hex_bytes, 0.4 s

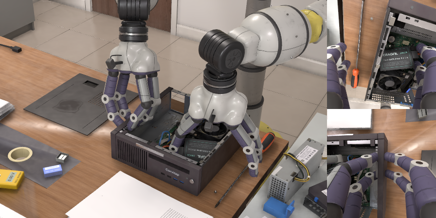R -75 849 1222, -1 93 -37, -84 19 51, 10, tips 29 -18 233, 29 18 232, -29 21 233, -29 -7 233. L 166 881 1113, 4 100 7, -94 2 33, 202, tips 30 114 235, 29 -115 234, -29 -116 235, -29 116 235. Camera 930, 1 55 84, 100 -2 0

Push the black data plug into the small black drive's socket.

800800800800800800FFF8008008008008008008008008008008008008058198028008008000057FD80F7F3800800800800800800800800800
